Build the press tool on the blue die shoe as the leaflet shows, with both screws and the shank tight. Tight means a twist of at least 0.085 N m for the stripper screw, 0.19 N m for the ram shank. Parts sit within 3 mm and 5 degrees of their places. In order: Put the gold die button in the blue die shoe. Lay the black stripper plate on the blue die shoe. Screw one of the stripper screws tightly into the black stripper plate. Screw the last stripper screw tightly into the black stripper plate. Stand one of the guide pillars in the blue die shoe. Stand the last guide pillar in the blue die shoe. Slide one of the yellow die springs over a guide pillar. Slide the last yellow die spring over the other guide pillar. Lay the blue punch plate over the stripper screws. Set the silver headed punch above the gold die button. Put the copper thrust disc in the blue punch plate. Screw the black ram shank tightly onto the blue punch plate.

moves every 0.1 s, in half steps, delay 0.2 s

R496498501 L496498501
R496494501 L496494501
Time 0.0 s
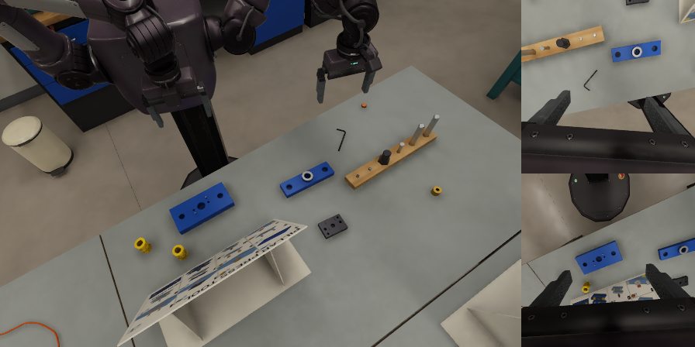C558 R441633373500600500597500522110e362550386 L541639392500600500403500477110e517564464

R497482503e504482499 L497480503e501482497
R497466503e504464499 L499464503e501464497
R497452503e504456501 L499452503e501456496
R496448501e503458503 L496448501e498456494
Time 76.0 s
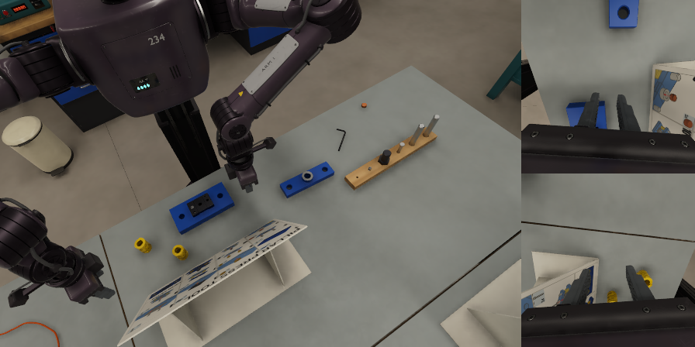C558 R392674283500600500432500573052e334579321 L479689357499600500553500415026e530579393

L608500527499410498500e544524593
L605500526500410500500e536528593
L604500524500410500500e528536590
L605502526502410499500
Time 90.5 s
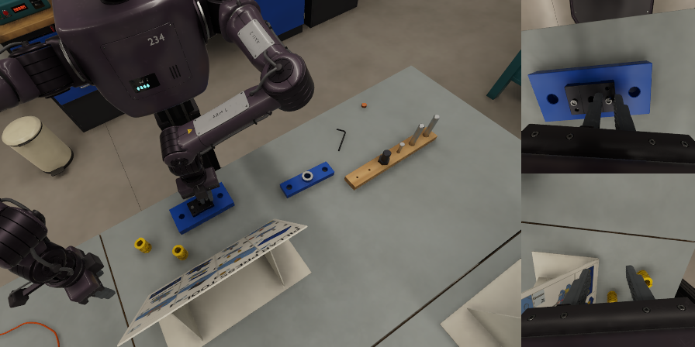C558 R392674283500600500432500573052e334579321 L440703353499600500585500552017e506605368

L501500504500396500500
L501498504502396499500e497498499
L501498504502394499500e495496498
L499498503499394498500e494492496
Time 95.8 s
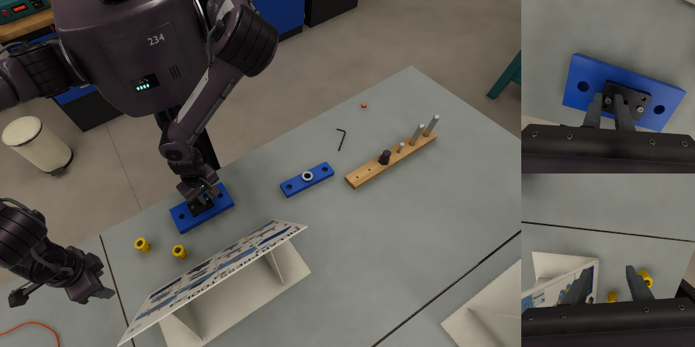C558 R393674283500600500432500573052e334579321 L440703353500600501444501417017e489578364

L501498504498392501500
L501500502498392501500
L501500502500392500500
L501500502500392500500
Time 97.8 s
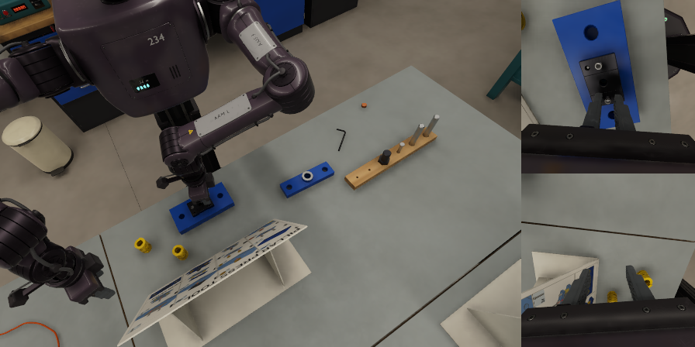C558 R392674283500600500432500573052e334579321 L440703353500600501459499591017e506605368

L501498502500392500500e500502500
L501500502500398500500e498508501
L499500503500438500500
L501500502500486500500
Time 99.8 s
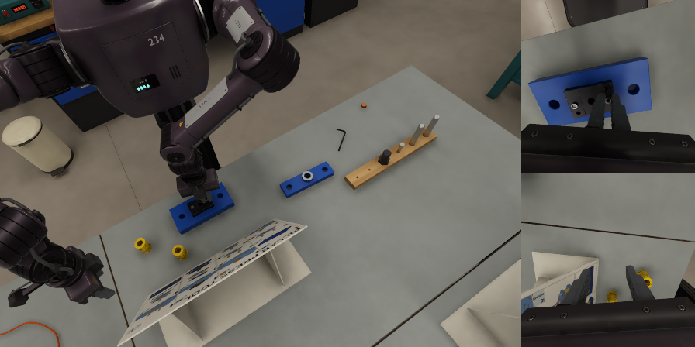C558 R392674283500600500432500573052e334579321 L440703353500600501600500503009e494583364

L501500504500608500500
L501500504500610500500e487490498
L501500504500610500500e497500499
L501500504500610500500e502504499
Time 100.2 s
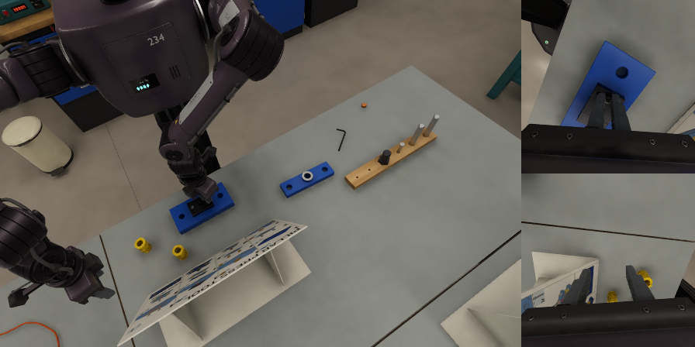C558 R392674283500600500432500573052e334579321 L440703353500600501569501428009e489578364

L501500502500610500500e504506499
L501500502500608500500e502500499
L501500502500608500500e502502499
L501500502500610500500e500496500
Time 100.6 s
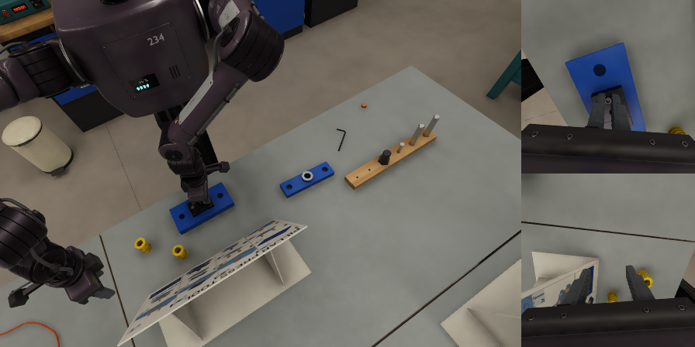C558 R393674283500600500432500573052e334579321 L440703353500600501493501400009e489578364

L501500502500610500500e497498499
L501500502500610500510
L501500502500608500508
L501500502500602500500
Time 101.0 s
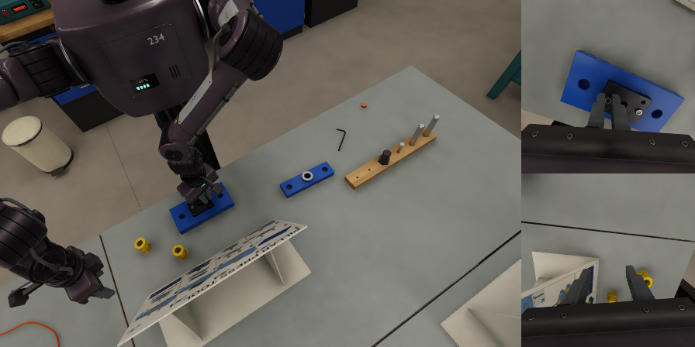C558 R393674283500600500432500573052e334579321 L440703353500600501421500439009e488576364

L501498502500564500500
hold
hold
hold
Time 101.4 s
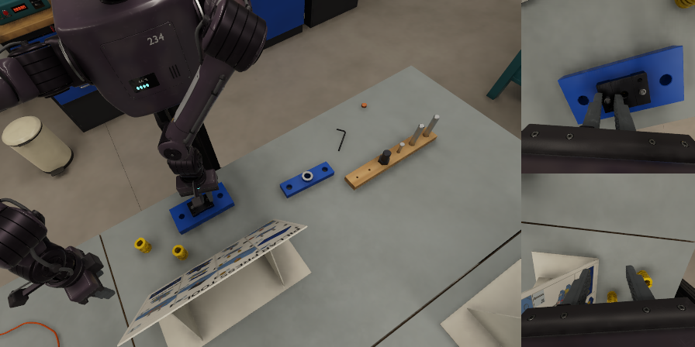C558 R392674283500600500432500573052e334579321 L440703353500600501401500484017e483572364

hold
hold
L501500502500454500500
L501500504500408500500
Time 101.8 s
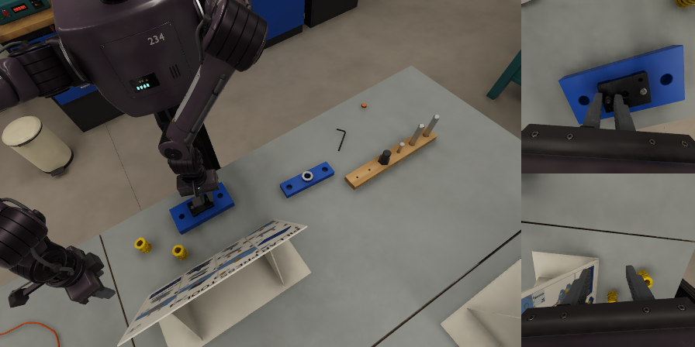C558 R393674283500600500432500573052e334579321 L440703353500600501401500483017e483572364

L501500504500392500500
L501500504500390500500
L501498502500390500500
L501498502500390500500
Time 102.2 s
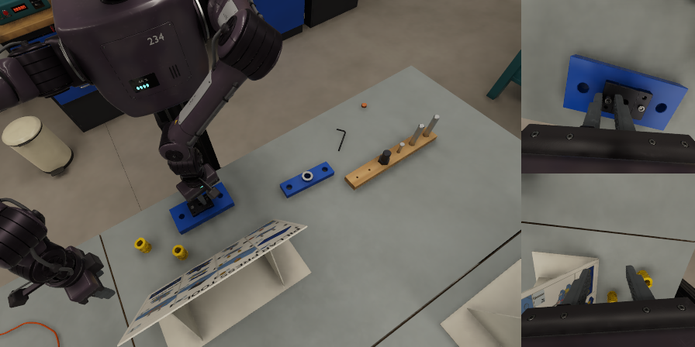C558 R393674283500600500432500573052e334579321 L440703353500600501441501419017e491579364

L501500502499390498500
L499500503499392498500
L499498503500392500500
L501498504500392500500e521528505
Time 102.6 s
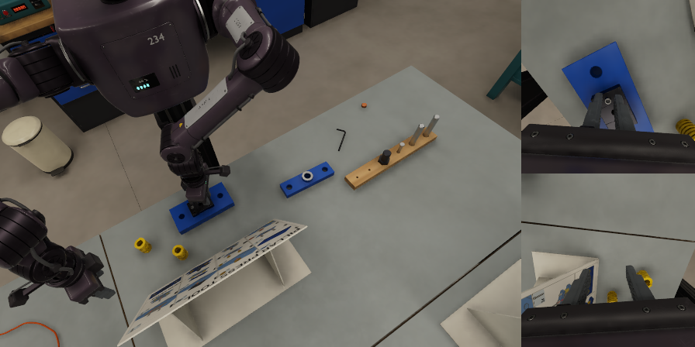C558 R392674283500600500432500573052e334579321 L440703353500600501520501402017e497588364

L503500503499390498500
L501500502499390498500
L499500503500390500500
L501500504499392498500
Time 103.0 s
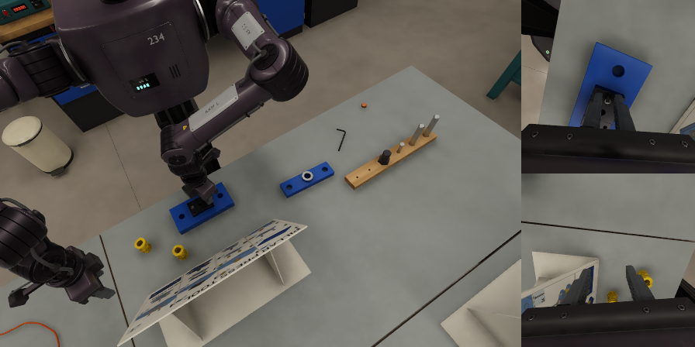C558 R392674283500600500432500573052e334579321 L440703353500600501586501449017e502595366

L501500504499392498500
L501498502498390501500e509530507
L501498502500390500500
L499498504500392500500
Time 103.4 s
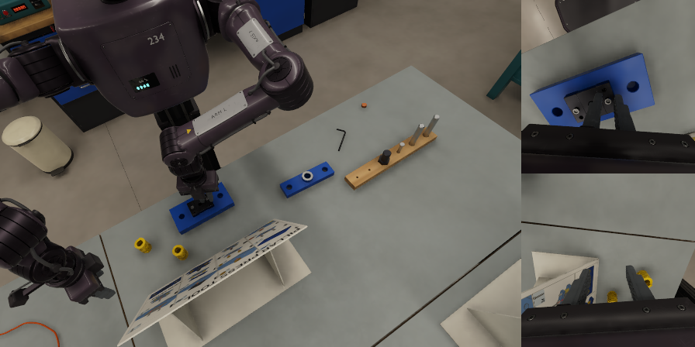C558 R392674283500600500432500573052e334579321 L440703352500600501595500530017e505603368

L501500504499392498500e500504500
L501500504499390498500
L501498502500390500500e497498499
L501498502500390500500e497498499
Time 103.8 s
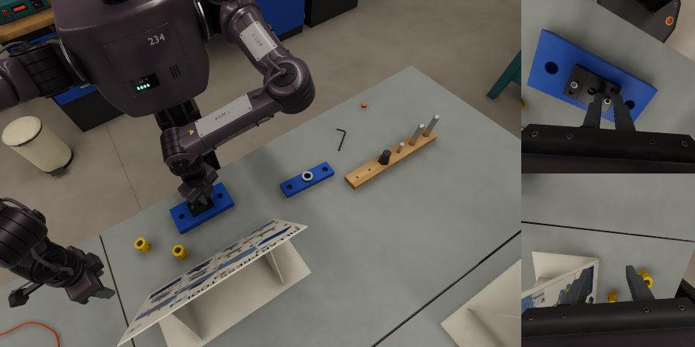C558 R392674283500600500432500573052e334579321 L440703353500600500541500591017e506606368

L501498502500392500500e497498499
L501500504500390500500e500500500
L501500504500390500500e498506501
L501498502500392500483e497498499
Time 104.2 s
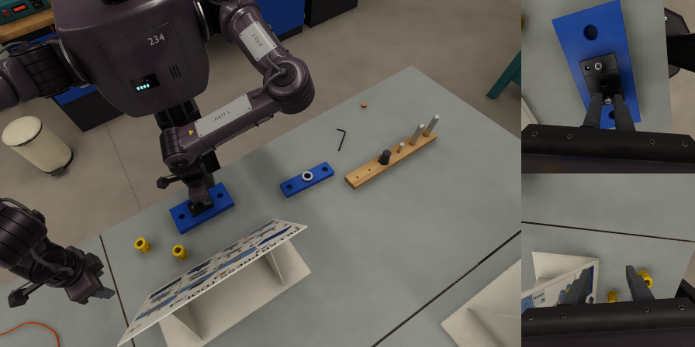C558 R392674283500600500432500573052e334579321 L440703353500600501460499592017e506605368

L501498502500392500500
L499498504500398500500
L501500504500436500500e501516504
L501500502500486500500
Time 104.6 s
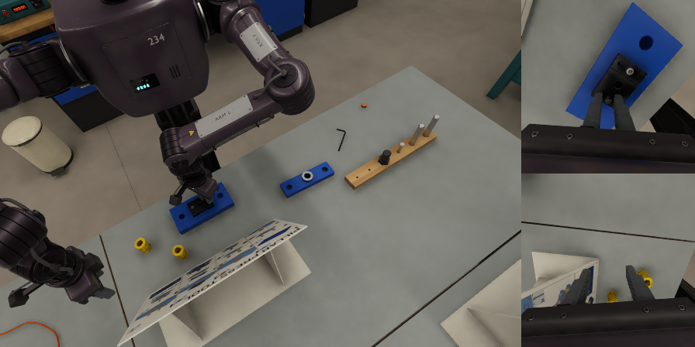C558 R392674283500600500432500573052e334579321 L440703353500600501406500534017e507608369

L501500502500544500500
L501500502500588500500
L501500502498606501500e493468492
L501500502498608501500
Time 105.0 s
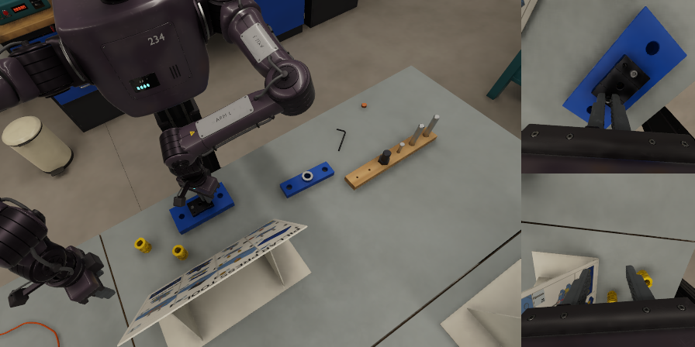C558 R392674283500600500432500573052e334579321 L440703353500600501417500556009e506606368

L501500502500608500500
L501500502500610500500e486466490
L499500503500610500500
L499500503500608500500
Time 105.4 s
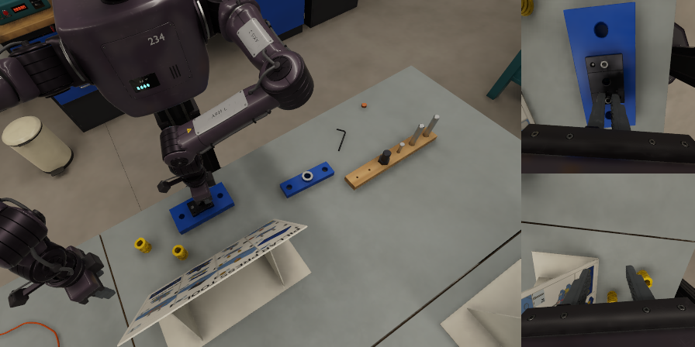C558 R392674283500600500432500573052e334579321 L440703353500600501486499599009e503599367

L499500503500608500500e480466492
L499500503501610502500
L499500504501610502500
L499500504498608501500e482466496
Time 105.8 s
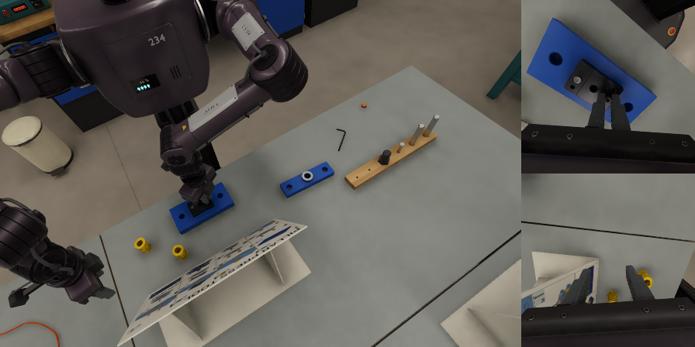C558 R393674283500600500432500573052e334579321 L440703353500600501564499577009e499591365

L499500504498608501500
L501500504500610500500
L501500504500610500500e469466496
L501500504500608500500
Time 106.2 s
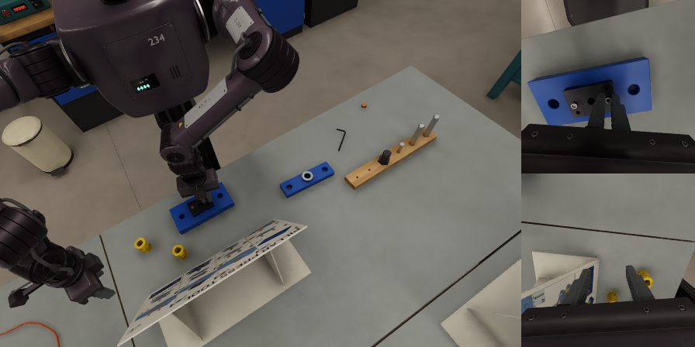C558 R392674283500600500432500573052e334579321 L440703352500600500600500504009e494584364

L501500504500608500500
L501500504500610500500e485490499
L501500504500608500500e502506499
L501500504500608500500e502504499
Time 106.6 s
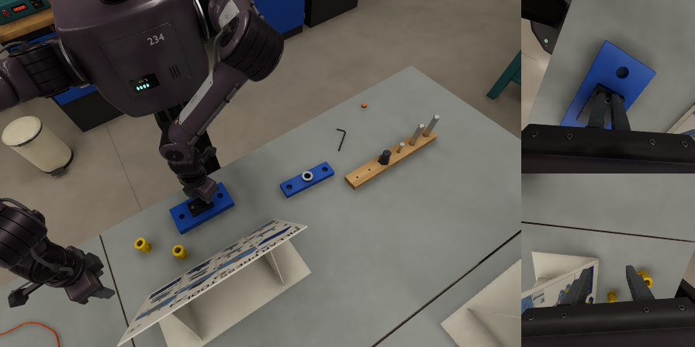C558 R392674283500600500432500573052e334579321 L440703353500600500570500429009e489578364

L501500504500610500500e497500499
L501500504500608500500e502504499
L503500503500608500500e502504499
L503500503500610500500e500502500
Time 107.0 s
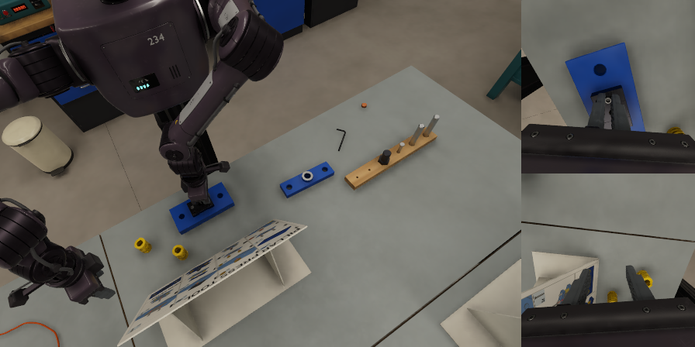C558 R392674283500600500432500573052e334579321 L440703353500600500495500400009e489578364

L503500501500610500500
L503500501500608500510
L503498501499608498509
L503498501499602498500
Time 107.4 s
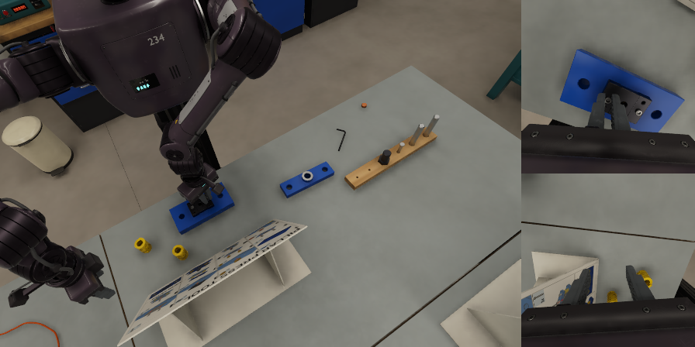C558 R392674283500600500432500573052e334579321 L440703353499600501422500437009e486575364

L501498502500562500500
L501498502500520500500
hold
hold
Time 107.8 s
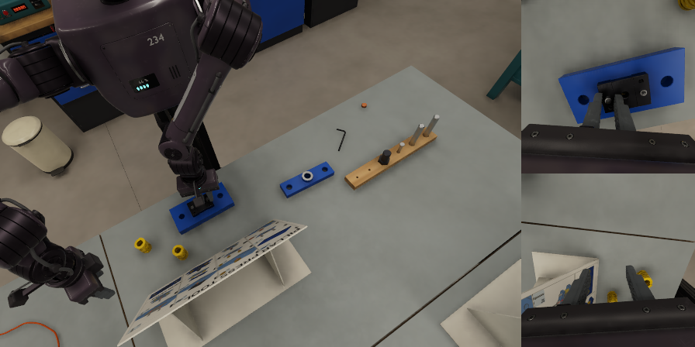C558 R392674283500600500432500573052e334579321 L440703353500600501402500481018e481571364

hold
hold
L499500503500454500500
L501500502500408500500
L501500504498392501500
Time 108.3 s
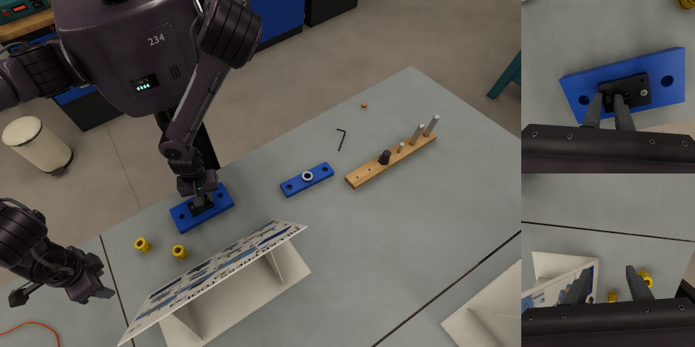C558 R392674283500600500432500573052e334579321 L440703353500600501403500476018e482572364

L501500504498392501500
L501500504500392500500
L501498502500392500500
L501498502500390500500
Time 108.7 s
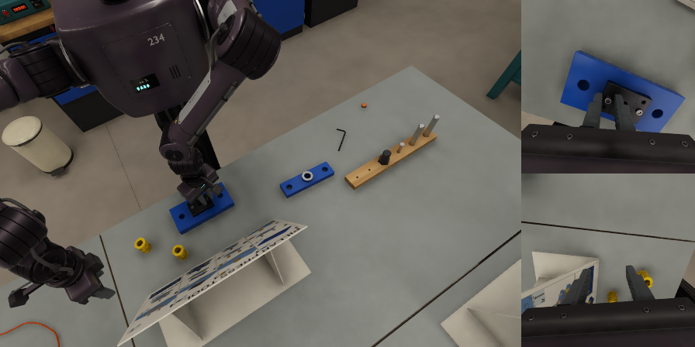C558 R393674283500600500432500573052e334579321 L440703353500600500451500413018e491580364

L501500502500390500500
L501500504500392500500
L501500504499392498500
L501500504499390498500e516530503
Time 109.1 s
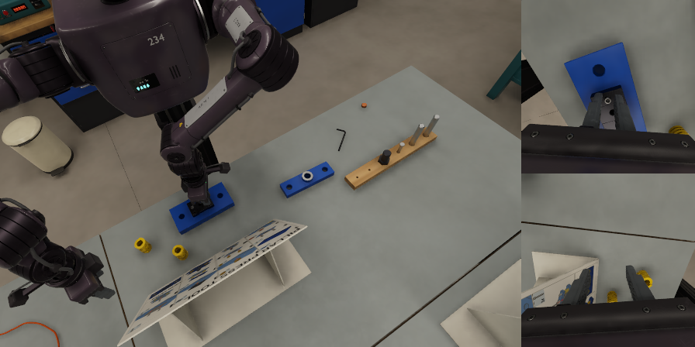C558 R392674283500600500432500573052e334579321 L440703353499600501532501405018e498588365

L499498503500392500500
L499498503500392500500
L501500504500392500500
L503500503499390498500
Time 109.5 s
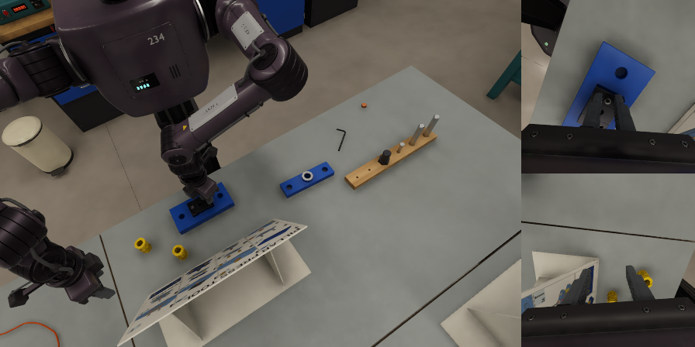C558 R392674283500600500432500573052e334579321 L440703353500600501592501460018e502596366

L501500502499390498500e510528505
L501498502500392500500
L499498503500392500500
L499500504500392500500
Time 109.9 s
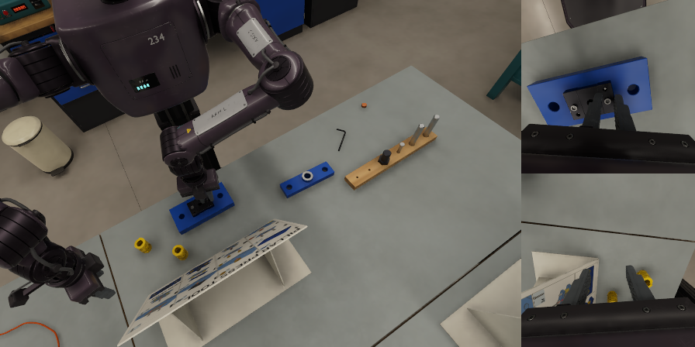C558 R392674283500600500432500573052e334580321 L440703353500600501591500541018e505603368

L501500504499390498500e503506501
L501500502499390498500e499496498
L499498503500392500500e497490497
L501498504500392500500
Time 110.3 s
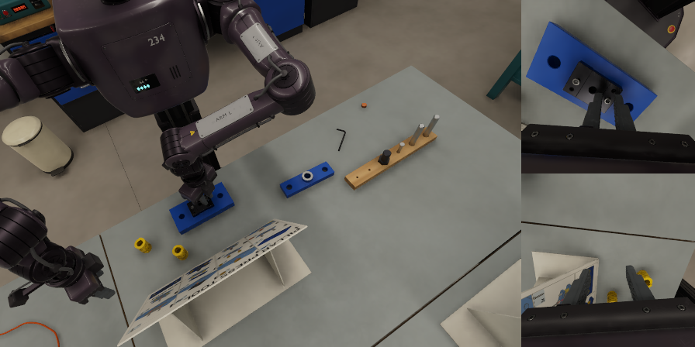C558 R393674283500600500432500573052e334579321 L440703353500600500531500595018e506606368

L501498502500392500500e500500500
L501500502500390500500e497498499
L501500504500390500483e500500500
L501500504500390500500
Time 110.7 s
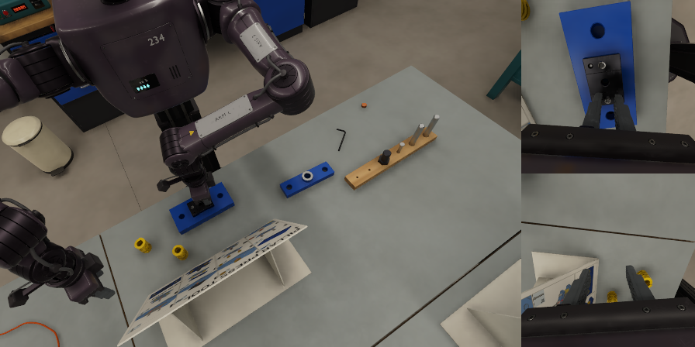C558 R392674283500600500432500573052e334579321 L440703352500600500451500587018e506606368

L501498502500398500500e500500500
L501498502500438500500
L501498502500488500500e494488496
L501498502500544500500
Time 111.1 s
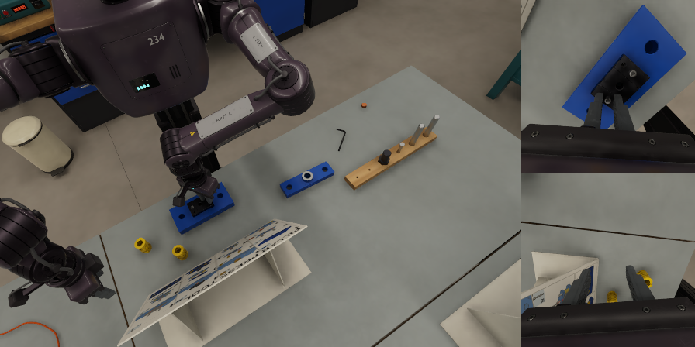C558 R393674283500600500432500573052e334579321 L440703353500600501404500528009e506606368

L501498502500588500500
L501498502500606500500
L501498502498608501500
L501498502499610503500
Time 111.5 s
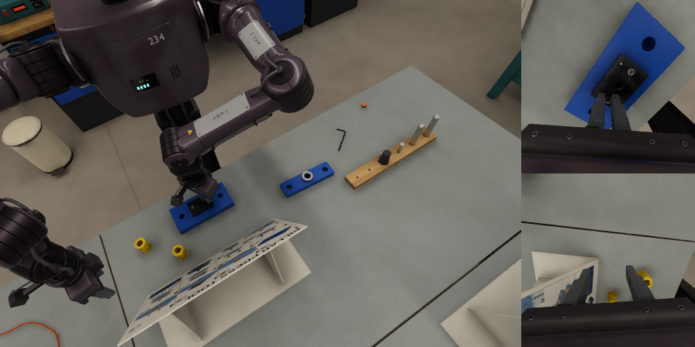C558 R392674283500600500432500573052e334579321 L440703353500600501424500564009e504602367

L501498502500610500500
L499498503500608500500
L499498503500608500500e480464492
L499498503500610500500
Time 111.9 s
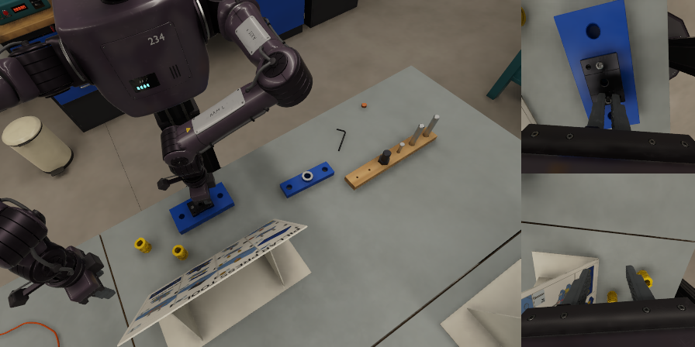C558 R393674283500600500432500573052e334579321 L440703353500600501497499600009e502596366

L499498503500610500500
L499498504499610503500e477464495
L499498504499610503500
L501498504500608500500
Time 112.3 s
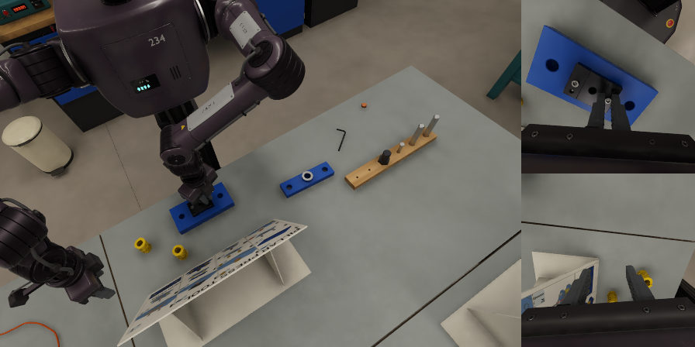C558 R392674283500600500432500573052e334579321 L440703353500600501572499569009e497587364

L501498504500608500500
L501498504500610500500e470466498
L501498504500610500500
L501498504500608500500e489488500
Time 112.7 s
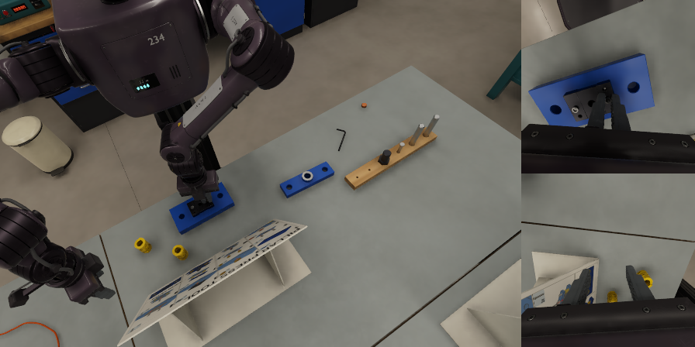C558 R392674283500600500432500573052e334579321 L440703352500600501600500493009e491580364

L501498504500608500500e502502499
L501498504500610500500e506504500
L501498504500610500500e502506499
L501498504500610500500e498494501
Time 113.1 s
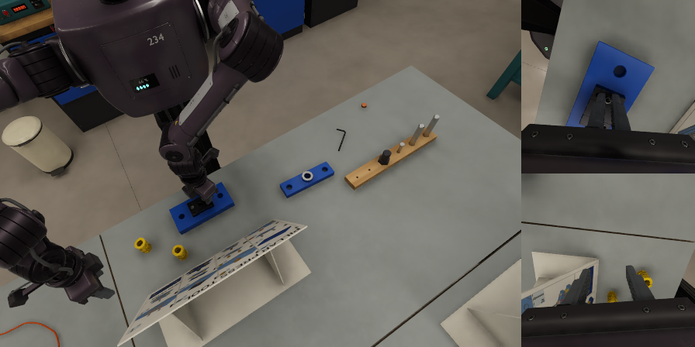C558 R392674283500600500432500573052e334579321 L440703353500600500562500421009e489579364

L501498502500610500500e500498500
L501498502500610500500e506506500
L501498502500610500500e500500500
L501498502500610500500e500498500
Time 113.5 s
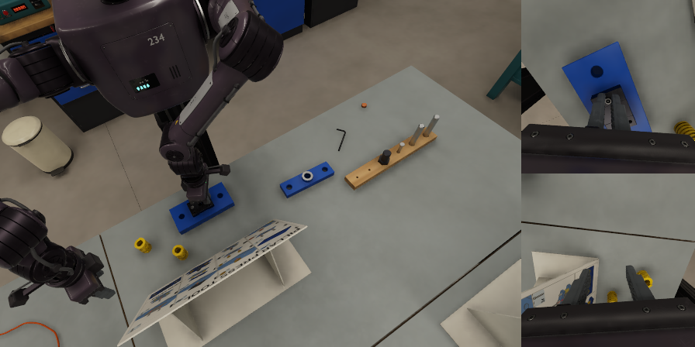C558 R392674283500600500432500573052e334579321 L440703353500600500483500402009e490579364

L501498502500610500500
L501498502500610500500
L501498502500602500510
L501498504500562500508
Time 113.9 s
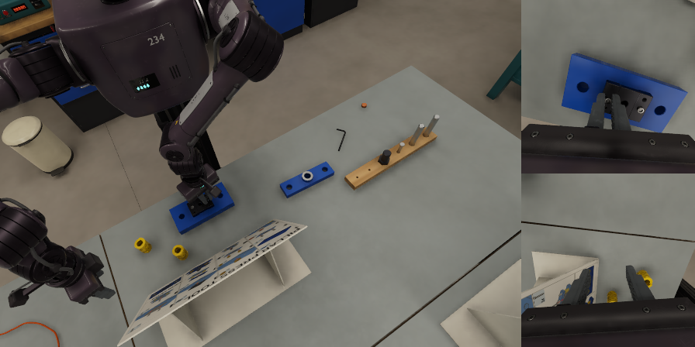C558 R393674283500600500432500573052e334579321 L440703353500600501415500447009e486576364

L501498504500522500500
hold
hold
L501498502
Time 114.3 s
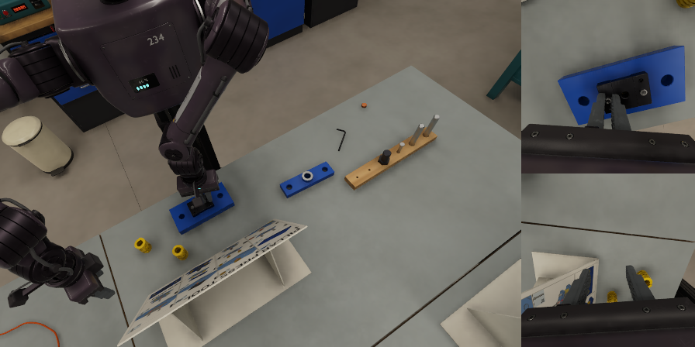C558 R392674283500600500432500573052e334579321 L440703353500600501401500483016e483573364

hold
hold
hold
L503480503500494500519
L508462504500482500500
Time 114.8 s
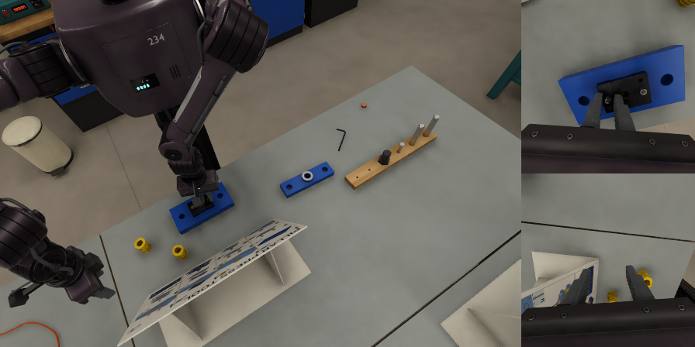C558 R392674283500600500432500573052e334579321 L440703353500600501401500483017e483573364

L532456506498452501500
L560458508500422500500
L582462509500410500500
L596468512500410500500
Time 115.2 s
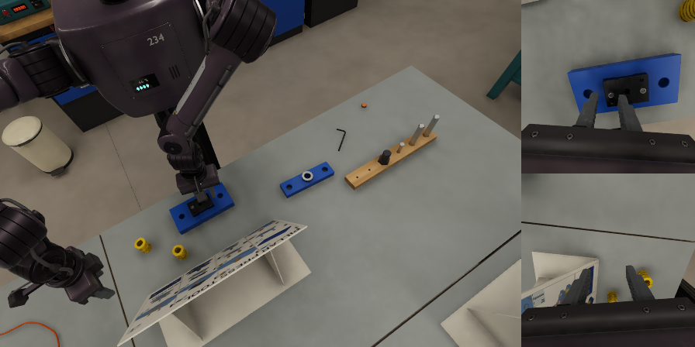C558 R392674283500600500432500573052e334579321 L445696353500600500409500458036e494568369

L600472513500416500500e601500561
L599476515500420500500e616528573
L600478517500422500500e615546584
L604480518500424500500e597544593
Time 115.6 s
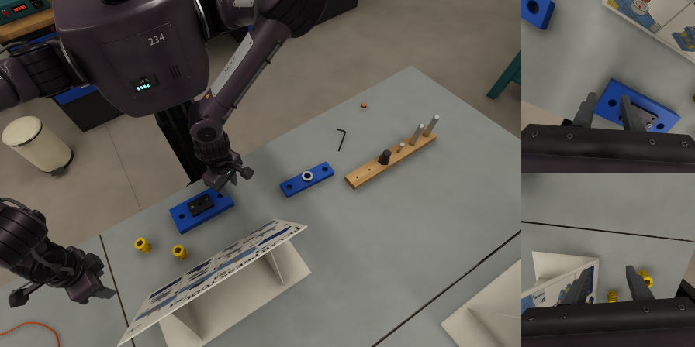C558 R393674283500600500432500573052e334579321 L466689355499600500455500410036e517569383

L603482520500426500500e579542597
L601484521501428497500e564532594
L601484521501430497500e550532592
L602484523499430498500e540534592
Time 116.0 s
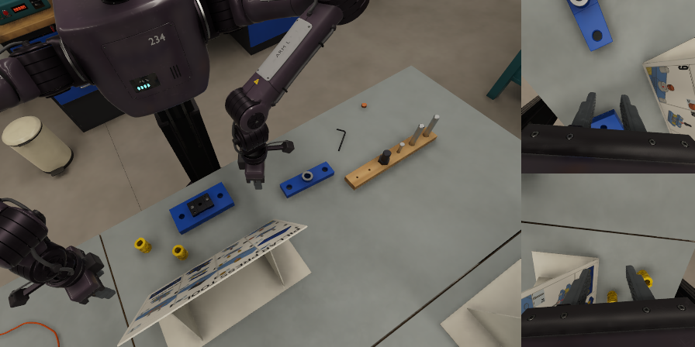C558 R393674283500600500432500573052e333579321 L488684359499600500513500401036e536578405

L601484525500428500500
L601486525500428500500
L601486525499430498500
L599486528501430497500
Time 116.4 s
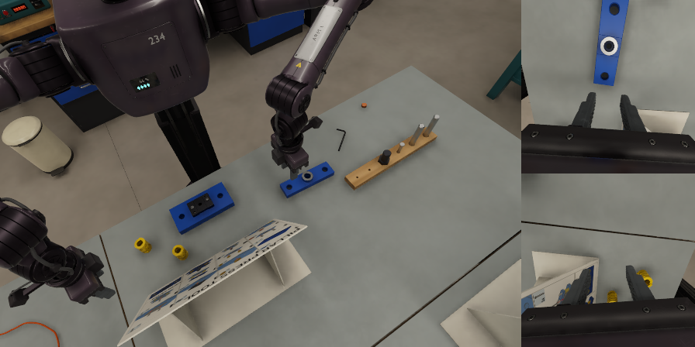C558 R393674283500600500432500573052e334579321 L511681363499600500563501422036e543584426

L598488531502428499500
L598488531500428500500
L599488532499430498500
L597488533499428498500
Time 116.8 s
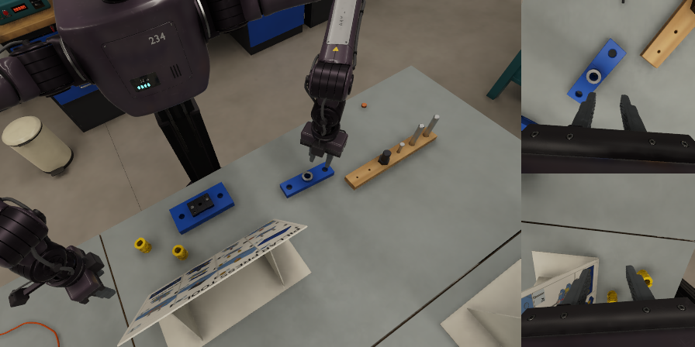C558 R393674283500600500432500573052e334579321 L533679369499600500594501467036e544588440

L598490535500428500500e497504520
L596492538502428499500
L596492538501426497500
L593494539501424497500
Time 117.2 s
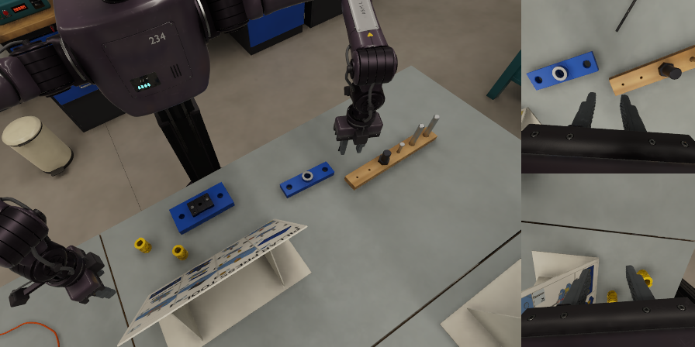C558 R393674283500600500432500573052e334579321 L555677377499600500598501522036e543590448

L593494541499424498500
L594494543499424498500
L593496545502420499500
L592498543502418499500e505492466
